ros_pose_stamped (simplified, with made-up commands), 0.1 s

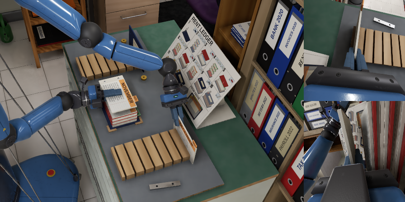R 470 99 111, 98 21 0, 0 0 -100, 9. L 712 -31 92, 24 -64 -73, -94 -35 0, 9. Base. Camera 532 -982 1309, 5 66 -75, 100 -1 5
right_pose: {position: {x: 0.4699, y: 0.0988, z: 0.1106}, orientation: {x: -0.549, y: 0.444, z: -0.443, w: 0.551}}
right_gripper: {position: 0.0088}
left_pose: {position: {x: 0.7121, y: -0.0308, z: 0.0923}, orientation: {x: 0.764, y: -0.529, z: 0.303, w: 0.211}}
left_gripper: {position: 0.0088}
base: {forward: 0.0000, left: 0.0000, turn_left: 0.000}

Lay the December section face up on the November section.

right_pose: {position: {x: 0.4698, y: 0.0992, z: 0.1103}, orientation: {x: -0.549, y: 0.444, z: -0.443, w: 0.552}}
right_gripper: {position: 0.0218}
left_pose: {position: {x: 0.7119, y: -0.0305, z: 0.0922}, orientation: {x: 0.764, y: -0.530, z: 0.302, w: 0.210}}
left_gripper: {position: 0.0000}
base: {forward: 0.0000, left: -0.0001, turn_left: 0.000}
